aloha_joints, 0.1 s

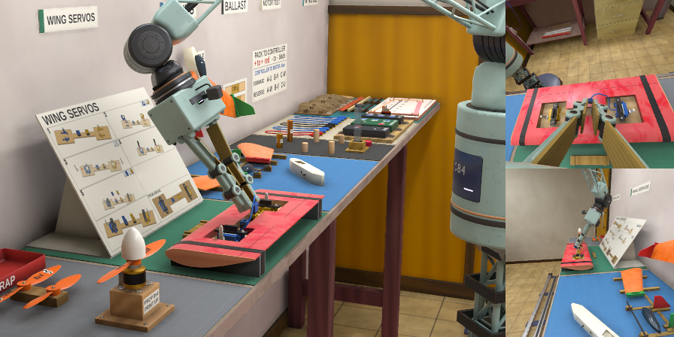R joints -11 61 70 20 77 -126, 819 277 90, -49 25 -84, 73 64 -24, 12. Torso joints 199. Base. Camera 1275 1694 504, -31 -92 -23, -95 32 0
[-0.200, 1.057, 1.224, 0.355, 1.350, -2.194, 0.07, 0.199, 0.000, 0.000, 0.000]

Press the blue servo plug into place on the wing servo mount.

[-0.174, 1.051, 1.258, 0.426, 1.295, -2.468, 0.04, 0.199, 0.000, 0.000, 0.000]
